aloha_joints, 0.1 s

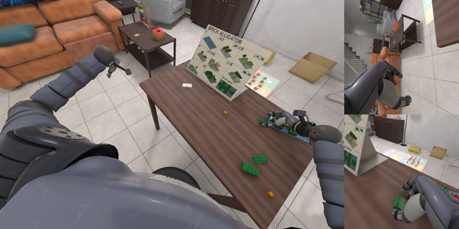R joints 15 44 -10 93 54 -55 32, 587 -334 33, 13 49 -86, 97 -25 0, 31, tips 15 15 124, 15 78 125, 6 44 74, -10 40 66, -21 39 60. L joints 20 67 -15 104 25 -81 17, 513 560 142, -10 56 -82, -98 -18 0, 34, tips 15 -13 124, 15 -80 125, 6 -44 74, -10 -40 66, -21 -39 59. Torso joints 616. Base. Camera 115 26 574, 50 20 -84, 37 -93 0
[0.348, 1.165, -0.258, 1.818, 0.441, -1.409, 0.291, 0.35, 0.015, -0.013, 0.124, 0.015, -0.080, 0.125, 0.006, -0.044, 0.074, -0.010, -0.040, 0.066, -0.021, -0.039, 0.059, 0.266, 0.766, -0.171, 1.626, 0.950, -0.954, 0.563, 0.32, 0.015, 0.015, 0.124, 0.015, 0.078, 0.125, 0.006, 0.044, 0.074, -0.010, 0.040, 0.066, -0.021, 0.039, 0.060, 0.616, 0.000, 0.000, 0.000]

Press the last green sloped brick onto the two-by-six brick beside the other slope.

[0.348, 1.165, -0.258, 1.818, 0.441, -1.409, 0.291, 0.35, 0.015, -0.013, 0.124, 0.015, -0.080, 0.125, 0.007, -0.044, 0.074, -0.010, -0.040, 0.066, -0.022, -0.039, 0.060, 0.258, 0.756, -0.176, 1.608, 0.947, -0.932, 0.549, 0.26, 0.015, 0.019, 0.124, 0.015, 0.073, 0.125, 0.006, 0.043, 0.074, -0.010, 0.040, 0.066, -0.021, 0.039, 0.060, 0.616, 0.000, 0.000, 0.000]
